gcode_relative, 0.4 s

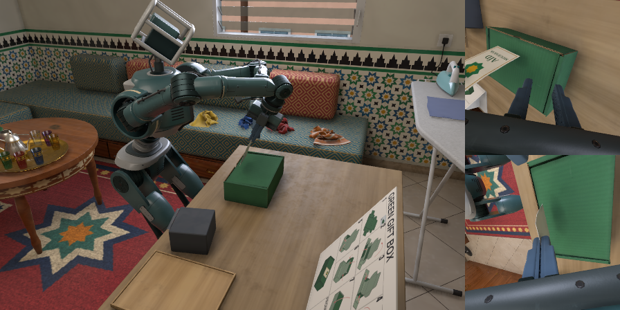R 466 -128 199, -44 -2 -90, 90 4 -44, 0. L 434 4 148, 10 -56 -82, 1 82 -57, 31. Base. Camera 826 -1188 725, -34 82 -47, 93 37 -2

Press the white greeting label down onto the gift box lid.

T1 G91 G1 X3.4 Y1.4 Z-21.4 A-0.4 B-0.1 C-0.5 S0.1
